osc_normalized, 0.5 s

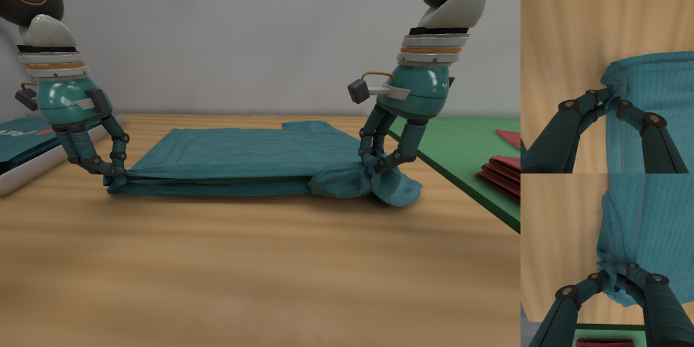R 402 -283 94, 0 -1 -100, 98 -18 0, 1, tips 0 -3 145, 12 15 147, -12 15 146. L 531 170 77, 0 1 -100, 94 -35 0, 0, tips 0 10 145, 12 -2 147, -12 -2 145. Base. Head -14 35. Camera 194 -21 261, 79 -20 -57, -24 -97 0

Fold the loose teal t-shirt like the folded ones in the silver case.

[0.049, 0.009, -0.138, 0.000, 0.000, 0.000, 1.00, 0.000, 0.000, 0.000, 0.000, 0.000, 0.000, 0.000, 0.000, 0.000, 0.043, -0.030, -0.102, 0.000, 0.000, 0.000, 1.00, 0.000, 0.000, 0.000, 0.000, 0.000, 0.000, 0.000, 0.000, 0.000, 0.000, 0.000, 0.000, 0.000, 0.000]
